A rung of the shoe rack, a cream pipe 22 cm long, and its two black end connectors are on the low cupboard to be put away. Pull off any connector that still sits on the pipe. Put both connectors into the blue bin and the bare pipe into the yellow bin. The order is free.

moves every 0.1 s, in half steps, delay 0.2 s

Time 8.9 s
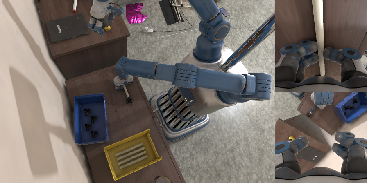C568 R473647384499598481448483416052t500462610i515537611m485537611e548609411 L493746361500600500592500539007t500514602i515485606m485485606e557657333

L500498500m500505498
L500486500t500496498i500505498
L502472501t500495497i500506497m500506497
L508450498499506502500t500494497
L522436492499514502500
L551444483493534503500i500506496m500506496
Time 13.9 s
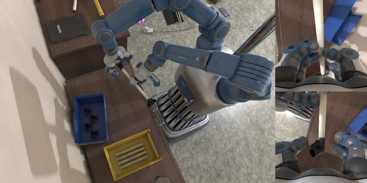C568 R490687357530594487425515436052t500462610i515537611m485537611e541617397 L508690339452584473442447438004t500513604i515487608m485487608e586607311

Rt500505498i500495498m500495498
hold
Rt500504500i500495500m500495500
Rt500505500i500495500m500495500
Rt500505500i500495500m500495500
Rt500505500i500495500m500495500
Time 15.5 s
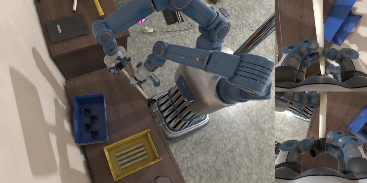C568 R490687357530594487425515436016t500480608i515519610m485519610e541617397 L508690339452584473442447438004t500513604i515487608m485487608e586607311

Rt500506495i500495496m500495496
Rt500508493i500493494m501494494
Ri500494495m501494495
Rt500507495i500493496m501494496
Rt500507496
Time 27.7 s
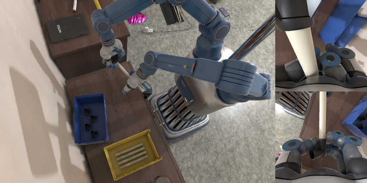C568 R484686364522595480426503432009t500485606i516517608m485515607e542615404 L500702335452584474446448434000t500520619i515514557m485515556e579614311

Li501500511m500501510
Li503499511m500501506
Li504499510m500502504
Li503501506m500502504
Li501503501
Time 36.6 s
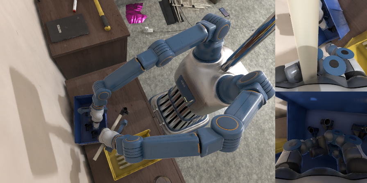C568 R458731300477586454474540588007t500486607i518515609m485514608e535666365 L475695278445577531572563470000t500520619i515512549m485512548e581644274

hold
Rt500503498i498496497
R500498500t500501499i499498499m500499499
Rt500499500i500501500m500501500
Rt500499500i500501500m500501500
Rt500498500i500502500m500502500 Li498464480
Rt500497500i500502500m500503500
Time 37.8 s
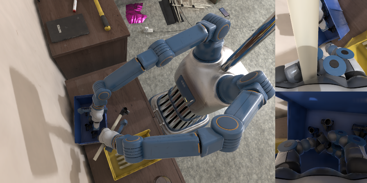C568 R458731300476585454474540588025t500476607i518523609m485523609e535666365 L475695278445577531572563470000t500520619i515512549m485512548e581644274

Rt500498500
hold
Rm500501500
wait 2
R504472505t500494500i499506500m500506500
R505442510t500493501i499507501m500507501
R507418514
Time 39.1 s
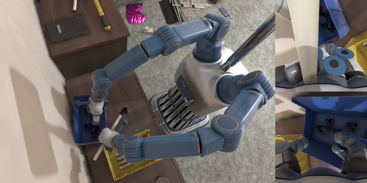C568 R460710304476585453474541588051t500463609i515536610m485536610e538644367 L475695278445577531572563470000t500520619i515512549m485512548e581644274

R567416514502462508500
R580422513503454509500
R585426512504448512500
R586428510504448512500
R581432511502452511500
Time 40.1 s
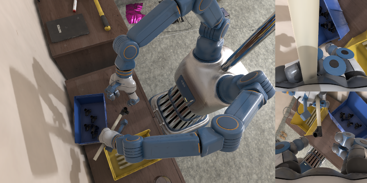C568 R495669310496585447418527550051t500463609i515536611m485536610e556606385 L475695278444577531571563470000t500520619i515512549m485512548e581644274

hold
R494522491494498494500
R486544481492494490500
R485552476494494491500
R494550472495496492500
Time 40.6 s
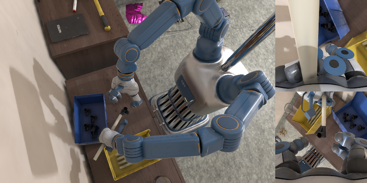C568 R496672308500584446415529545051t500463609i515536611m485536610e554608384 L475695278444577531571563470000t500520619i515512549m485512548e581644274

R502540475
R503528481
R501516491
hold
hold
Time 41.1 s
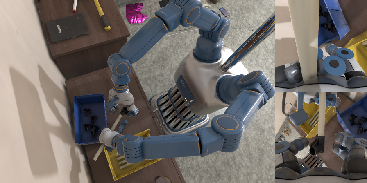C568 R494685301507582444416535541051t500463609i515536611m485536610e547617379 L475695278444577531571563470000t500520619i515512549m485512548e581644274

hold
Rt500505499i500495499m500495499
hold
hold
Rt500505500i500496500m500495500
Rt500505500i500494500m500495500
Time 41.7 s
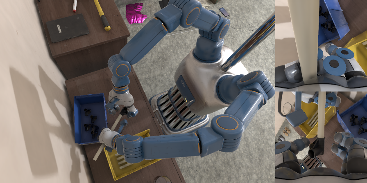C568 R494686301507582444416535541046t500465608i515534610m485533610e547618379 L475695278445577531572563470000t500520619i515512549m485512548e581644274

Rt500505500m500495500
Rt500505500i500494500m500495500
Rt500505500i500494500m500495500
Rt500505500i500494500m500495500
Rt500505500i500494500m500494500
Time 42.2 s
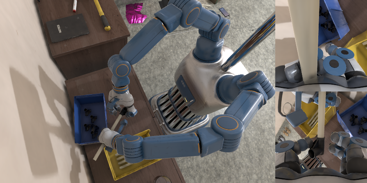C568 R494686301507582444416535541033t500472608i515527610m485527610e547618379 L475695278445577531572563470000t500520619i515512549m485512548e581644274

Rt500505500i500494500m500494500
Rt500505499i500494499m500494499
Rt500506499i500494499m500494499
Rt500505500i500494500m500494500
Rt500505500i500499500m500495500
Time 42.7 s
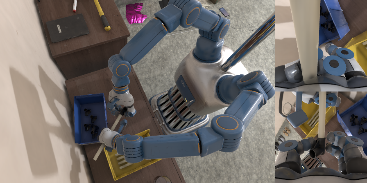C568 R494685301507582444416535541019t500478608i515519610m485520610e547618379 L475695278444577530572563470000t500520619i515512549m485512548e581644274

Rt500502498i500498498m500499498
Rt500505495i500495496m500496496
Rt500509492i500492494m500493494
Ri500492494
Ri500492495m500493496
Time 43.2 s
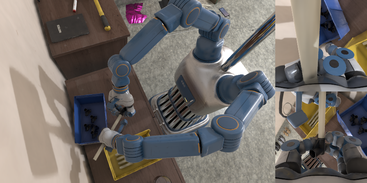C568 R494685301507582444416535541013t500481608i515517610m485517609e547618379 L475695278444577530571563470000t500520619i515512549m485512548e581644274

Rt500508495 Li498464480
R502498501
hold
L501498498497504501500
L501498498493512503500
L501498498490516505500i499464480
L502500497488518507500
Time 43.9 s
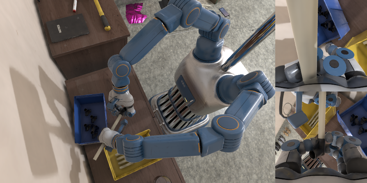C568 R494685301507582444416535541011t500483607i515516609m484516609e547618379 L475695278444577530570563467000t500520619i515512549m485512548e581644274

Ri500492495m501493495 L502500497488520507500
L502502497487520506500
L503500495487522506500
L503500495488524507500
L506502494488524507500
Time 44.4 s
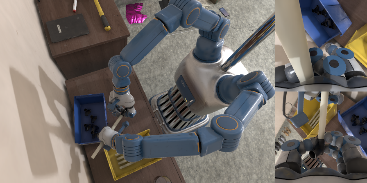C568 R495686300507582444416535541010t500482607i516514608m484515609e547618379 L474695278444577529562563453000t500520619i515512549m485512548e581645274

R493498507t500510492i500494496m502494496 L507502493486524507500
R494498513 L507502493488522507500
R497498519t500512492i500494497m502495497 L509502494495518504500
R500498526i501495497
R504500531t500513491
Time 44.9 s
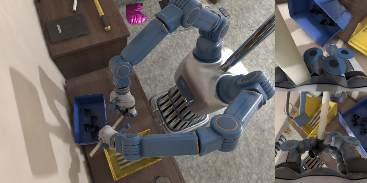C568 R496686300507582443416536541011t500480609i514514608m484513608e547617379 L473695278443578528552560439000t500520619i515512549m485512548e580645275

R506502535i501493495m500495496
R508504536m500494496
R511506538
R512508541t500514490
R510506540i499494496
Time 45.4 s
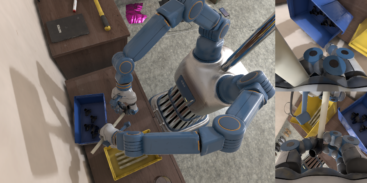C568 R497685304505582442417535542011t500479610i516512608m485513608e549614382 L474695280442577526551560438000t500520619i515512549m485512548e582643274

R510508540
R509504530m498493496
Rt500506496i499499500
Rt500502499i500502502m502493495
Rt500500501i500503503m503493495
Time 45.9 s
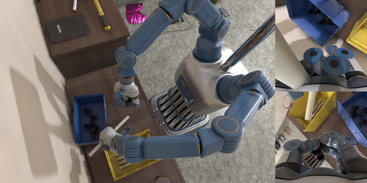C568 R499686311506582444416535542002t500487606i515507604m484515610e550611387 L474695277444577529549559436000t500520619i515512548m485512548e581645273

R502500501
R491498496501504503500m502493495 L510496499494506498500
R469498485502514508500t500502499 L526494493479516496500
R442500475503524509500 L541492484467526493500
R417502470505534510500t500503498i500499500 L553492477460534488500e519468496
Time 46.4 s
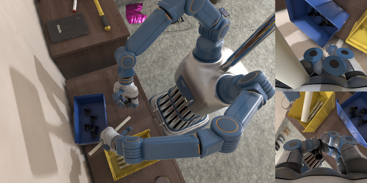C568 R497686310504583444416533544004t500485608i515509607m485513609e550611387 L476695277446579529546556431000t500520619i515512548m485512548e581646273

R400512478504546505500 L561498472457538482500
R391524499501556491500i500498499m502493494 L564506467459538476500
R399538521496556476500t500505497m502492494 L566516464463540469500
R413552539497550465500t500506496i500498498m502491493 L565526461468542461500
R440566535497538467500t500507496i500497498m502490492 L558540461476538460500
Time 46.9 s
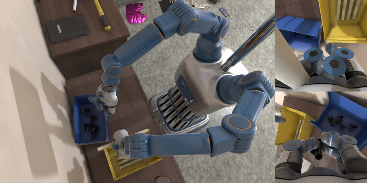C568 R475689305483585450437530571003t500485608i515508607m485513609e546622374 L490694270464592513526523406000t500520619i515512548m485512548e586637273

R469580511497520482500t500507495i500497498m502489491 L549558465483532463500
R488584492t500506496i500499499m502490492 L536570473491522473500
R495584485t500505497i500501501 L518576488496510488500
R497580486t500502499i500503503m502493495 L504580498
R497576486 L500580500
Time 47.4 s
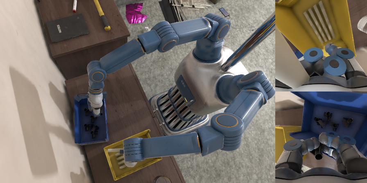C568 R461711310489587452467542585001t500485608i515505605m486513609e535646371 L504710260498600500497500400000t500520619i515512548m485512548e581643275

R499568487 L502576501m501464479
R499556490i500500501 L502570501
R500534493 L502560501
R499514497 L500548500
L500532500
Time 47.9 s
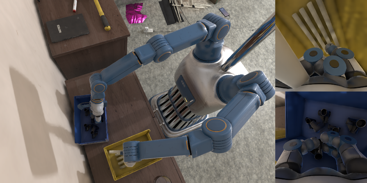C568 R460730306488587452467542584003t500485608i515508608m486513609e532663369 L504731260499600499496499400000t500520619i515512548m485512548e578653274

L500514500
hold
L502498501m500464479
hold
hold
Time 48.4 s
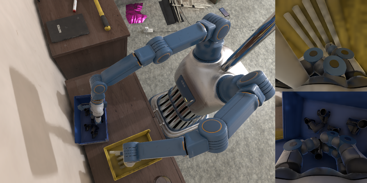C568 R460731306488587452467542584003t500485608i515507608m486513609e532666368 L504737260499600499497499400000t500520619i515512548m485512548e577658274

hold
Lt500507499i499485482m500485482
Li500502503m500502503
Lt500507499i500500505m500500505
Lt500504498i500503510m500503510
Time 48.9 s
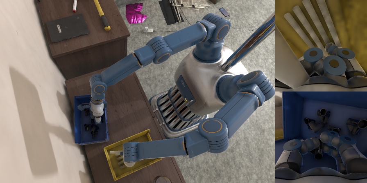C568 R460731306488587452467542584003t500485608i515507608m486513609e532665368 L504737260499600499497499400000t500521619i515513549m485513548e577657274

Lt500501497i499502511m500502511
Li498501511m500501511
Lt500500499i498500511m500500511
Li500500512m500500512
Li502499512m500499512
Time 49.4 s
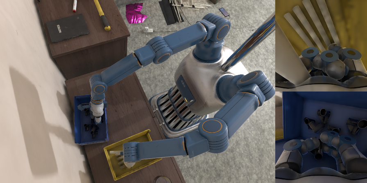C568 R460731306488587452467542584003t500485608i515507608m486513609e532665368 L504737260499600499497499400000t500527616i514516563m485516563e577657274

Li503498512m500498512
Li502497512m500497512
Li501497512m500497512
Li500496512m500496512
Rm501494496 Li500495512m500495512
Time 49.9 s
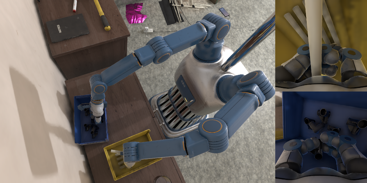C568 R460731306488587452467542584003t500485608i515507608m486513609e532665368 L504737260499600499497499400000t500527616i516514580m485515579e577657274

Rt500501499m500498498 Li500494511m500494511
Rt500499500i500501499m500501500 Li500494509m500494509
Rt500498500i500502499 Li500493508m500493508
Rt500497500i500503499m500502500 Li500493507m500493507
Rt500497500i500505500m500503500 Li500493506m500493507
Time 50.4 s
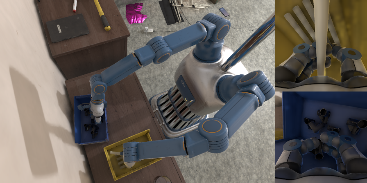C568 R460731306488587452467542584003t500485608i515507608m486513609e532665368 L504737260499600499497499400000t500527616i516509594m485509594e577657274

Rt500492500i500512502m500509500 Li500492506m500492506
Rt500488500i500515502m499513500 Li500492506m500492506
Rt500488500i500517502m499512500 Li500492505m500492505
Rm499509500 Li500492505m500492505
Li500492505m500492505
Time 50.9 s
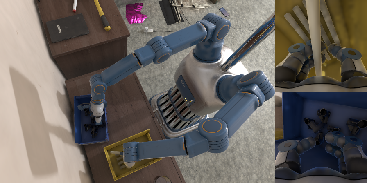C568 R460731306488587452467542584023t500475608i515519608m485522609e532665368 L504737260499600499497499400006t500527616i516498604m485498604e577657274

Li500491504m500491504
Li500492503m500492504
hold
hold
hold
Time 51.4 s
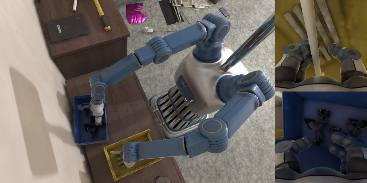C568 R460731306488587452467542584037t500469608i515529609m485529609e532665368 L504737260499600499497499400017t500527616i516486609m485487610e577657274

Li499497503m500496502
Li499495504m500494504
Li499494504m500493504
Li499494504m500494504
Li500494504m500495503
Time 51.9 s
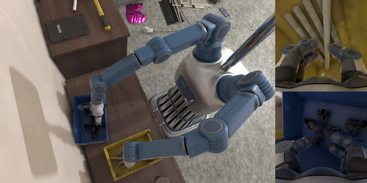C568 R460731306488587452467542584038t500469608i515529609m485529609e532665368 L504737260499600499497499400022t500527616i516482613m485482613e577657274

R501498503 L500496500m500496503
R501474506 L500474500e505492496
R503444509 L502444501m500498501
R506414516 L504416500
R508398522 L502398504i500499500
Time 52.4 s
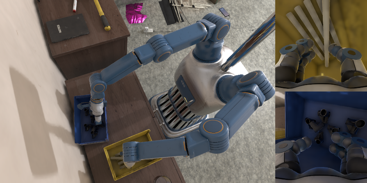C568 R460727307488587452467542584038t500469608i515529609m485529609e532663369 L504733260499600499497499400029t500527616i516476617m485475617e577657274

R506392523 L501390503
R509392523 L503390502
R520396525 L512394510
R532400528 L521400519
R535416527 L525414523
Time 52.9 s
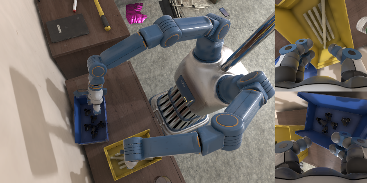C568 R462699313488587452467542584038t500469608i515529609m485529609e536640373 L505705261498600499497499400029t500527616i516475617m485475617e581642275

R533436523 L525434521
R519464515 L514464511e516480498
L505488503e505498496
hold
L500500500
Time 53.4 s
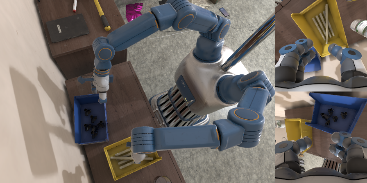C568 R469681318488587452467542584038t500469608i515529609m485529609e544621379 L510687265498600499497499400030t500527616i516475617m485475617e588630276

hold
hold
hold
hold
hold
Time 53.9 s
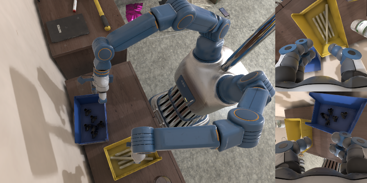C568 R469682318488587452467542584038t500469608i515529609m485529609e544622379 L510687265499600499497499400030t500527616i516475617m485475617e588630276

hold
hold
hold
hold
hold
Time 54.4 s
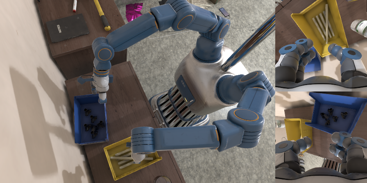C568 R469682318488587452467542584038t500469608i515529609m485529609e544622379 L510687265499600499497499400030t500527616i516475617m485475617e588630276

hold
hold
hold
hold
hold
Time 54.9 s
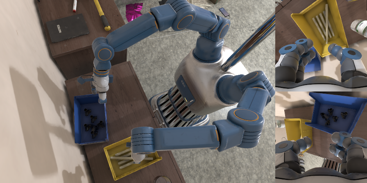C568 R469682318488587452467542584038t500469608i515529609m485529609e544622379 L510687265499600499497499400030t500527616i516475617m485475617e588630276

done
